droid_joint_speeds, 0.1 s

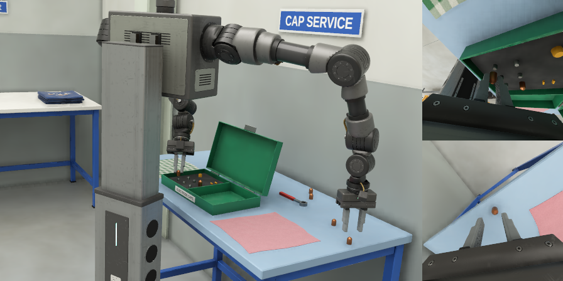R joints 44 89 -116 86 -18 3 49, 153 -687 54, 0 0 -100, -65 76 0, 38. L joints 69 14 -126 105 -40 -1 25, 245 58 65, -46 -26 -85, 50 -86 0, 15. Torso joints 926. Base. Camera -1343 -1088 659, 82 52 -23, 54 -84 5

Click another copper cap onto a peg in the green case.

[0.00, 0.01, 0.00, 0.02, 0.00, -0.02, 0.00, 0.66, -0.07, -0.04, -0.01, -0.08, 0.02, -0.02, -0.04, 1.00, 0.000, 0.000, 0.000, 0.00]
